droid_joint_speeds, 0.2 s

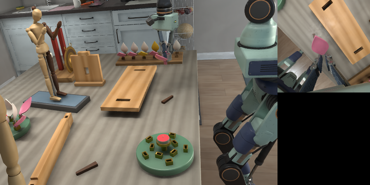R joints 16 13 20 126 -6 41 -55, 401 17 172, 1 1 -100, 89 -45 1, 13. Torso joints 374. Base. Camera 297 1102 564, 20 -87 -46, -98 -17 -10

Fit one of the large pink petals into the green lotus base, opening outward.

[-0.66, 0.12, 0.10, -0.16, -0.14, 0.05, 1.11, 0.95, 0.000, 0.000, 0.000, 0.00]
